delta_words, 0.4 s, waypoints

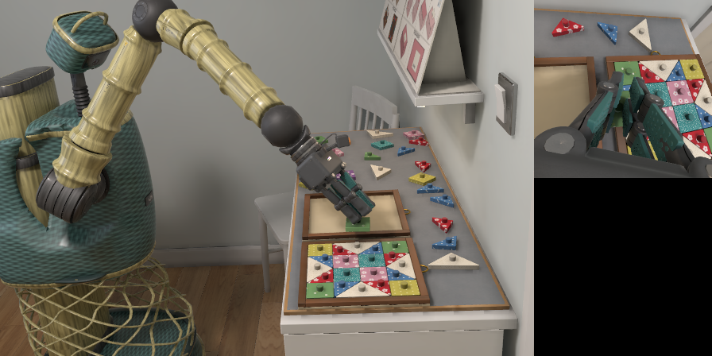R 140 535 1128, 62 72 -31, -44 0 -90, 12. Base. Camera 629, -3 37 93, 100 9 0

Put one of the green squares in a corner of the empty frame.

R left 60 down 5 away 61 ccw 4 close 11
